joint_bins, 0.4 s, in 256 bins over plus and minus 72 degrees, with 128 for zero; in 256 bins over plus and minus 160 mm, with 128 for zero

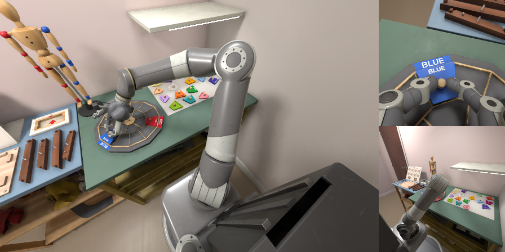R joints 54 40 84 112 -16 56 -1, 502 261 59, -6 66 -75, 99 15 6, 11, tips 0 -18 176, 30 114 166, 0 16 178, -30 109 168. Torso joints 515. Base. Camera 4 118 557, 52 -32 -79, -52 -85 0

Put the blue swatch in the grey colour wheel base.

128 132 128 127 127 129 127 0 128 128 128 128 128 128 128 128 128 128 128 128 127 128 128 128
